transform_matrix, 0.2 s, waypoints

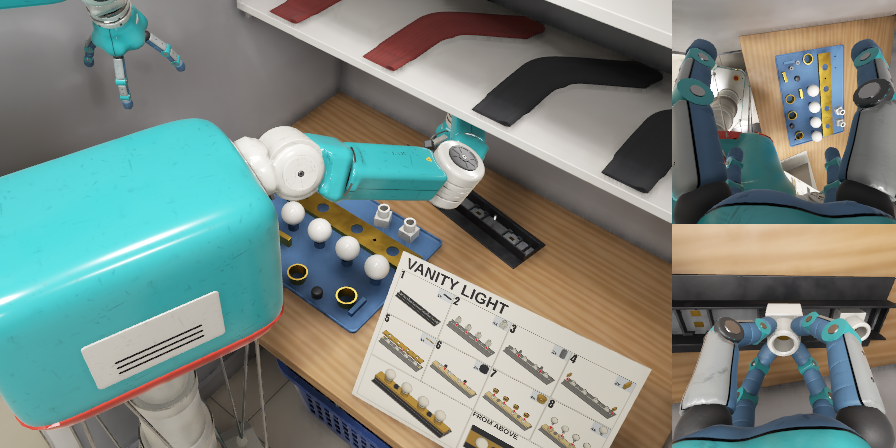R 175 -756 87, 7 10 -99, 82 -57 1, 21, tips 0 -18 123, 17 0 123, 0 17 123, -17 0 123. L 272 -140 510, 32 -19 -93, 78 -50 37, 126, tips 0 73 123, 73 0 123, 0 -73 123, -73 0 123. Base. Camera -698 70 1157, 58 -36 -73, -51 -86 2
right matrix: 0.560 0.825 0.075 0.175 0.819 -0.565 0.096 -0.756 0.122 0.007 -0.993 0.087; gripper: 0.021; thumb: 0.000 -0.018 0.123; index: 0.017 0.000 0.123; middle: 0.000 0.017 0.123; ring: -0.017 0.000 0.123
left matrix: 0.536 0.781 0.321 0.272 0.844 -0.503 -0.187 -0.140 0.016 0.371 -0.929 0.510; gripper: 0.126; thumb: 0.000 0.073 0.123; index: 0.073 0.000 0.123; middle: 0.000 -0.073 0.123; ring: -0.073 0.000 0.123
base: 0.000 0.000 0.000

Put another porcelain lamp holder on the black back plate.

right matrix: 0.582 0.810 0.072 0.168 0.803 -0.587 0.102 -0.773 0.125 -0.001 -0.992 0.081; gripper: 0.006; thumb: 0.000 -0.006 0.118; index: -0.001 0.000 0.115; middle: 0.000 -0.002 0.114; ring: 0.001 0.000 0.114
left matrix: 0.536 0.781 0.319 0.272 0.844 -0.503 -0.187 -0.140 0.015 0.370 -0.929 0.510
